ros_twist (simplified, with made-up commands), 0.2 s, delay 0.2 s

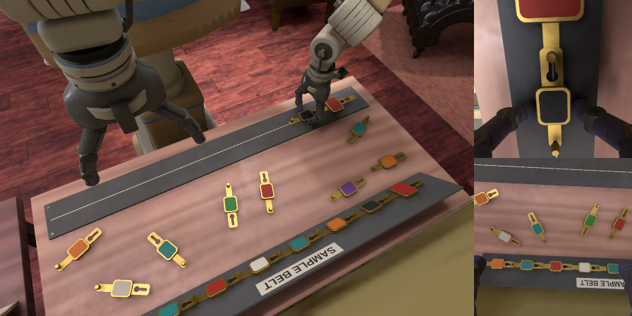R 399 -93 323, 0 0 -100, 0 100 0, 126, tips 0 -74 146, 0 74 147. L 251 335 21, 0 0 -100, 100 0 0, 34, tips 0 26 145, 0 -24 146. Base. Camera 624 -75 644, -45 23 -86, 44 90 1

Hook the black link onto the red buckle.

right_twist: {linear: {x: 0.000, y: 0.000, z: 0.000}, angular: {x: 0.00, y: 0.00, z: 0.00}}
right_gripper: {position: 0.126}
right_thumb: {thumb_x: 0.000, thumb_y: 0.000, thumb_z: 0.000}
right_index: {index_x: 0.000, index_y: 0.000, index_z: 0.000}
left_twist: {linear: {x: 0.001, y: 0.004, z: 0.023}, angular: {x: 0.00, y: 0.00, z: 0.00}}
left_gripper: {position: 0.044}
left_thumb: {thumb_x: 0.000, thumb_y: -0.005, thumb_z: 0.005}
left_index: {index_x: 0.000, index_y: -0.003, index_z: 0.005}
cmd_vel: {linear: {x: 0.000, y: 0.000}, angular: {z: 0.00}}
